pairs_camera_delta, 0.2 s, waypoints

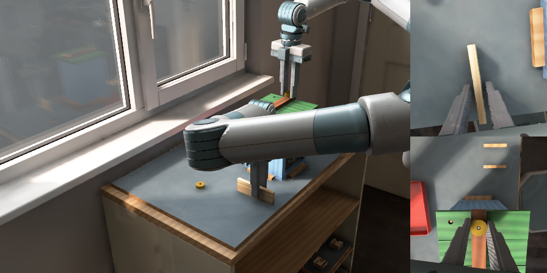R 279 -147 1481, 4 89 45, 65 32 -69, 28. L 164 165 1354, 4 89 46, 65 -37 66, 27. Base. Camera 816, -4 -89 -45

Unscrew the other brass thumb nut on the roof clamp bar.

R: position x=+0 y=+0 z=+0 rotation rx=-1.2 ry=-34.0 rz=-17.6 grip=-11 | L: position x=+0 y=+0 z=+0 rotation rx=+0.0 ry=+0.2 rz=+0.4 | base forward=+0 left=+0 turn_left=+0.0
